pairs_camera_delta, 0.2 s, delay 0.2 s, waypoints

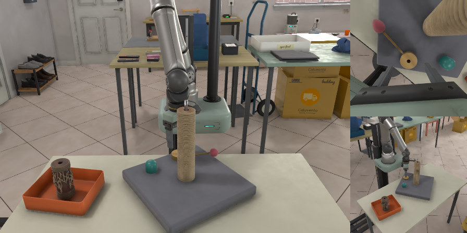R 14 85 1103, 3 91 41, -67 32 -67, 82. Base. Camera 641, -2 -91 -41

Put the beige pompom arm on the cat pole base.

position x=+0 y=+10 z=+5 rotation rx=+0.1 ry=-2.1 rz=-0.4 | base forward=+0 left=+0 turn_left=+0.0
